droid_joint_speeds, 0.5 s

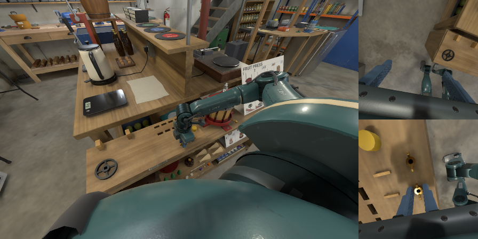R joints 71 61 -101 118 -112 71 -21, 356 -254 35, 0 0 -100, -99 12 0, 21. L joints 132 49 -115 80 -65 103 -152, 482 332 409, 0 0 -100, 0 -100 0, 110. Torso joints 369. Base. Head -35 46. Camera 95 -46 557, 56 -40 -72, -58 -82 0

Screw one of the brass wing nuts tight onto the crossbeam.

[0.05, 0.10, 0.02, 0.07, 0.06, 0.04, -0.10, 1.00, 0.00, 0.00, 0.00, 0.00, 0.00, 0.00, 0.00, 0.00, 0.000, 0.000, 0.000, 0.000, 0.00, 0.00]
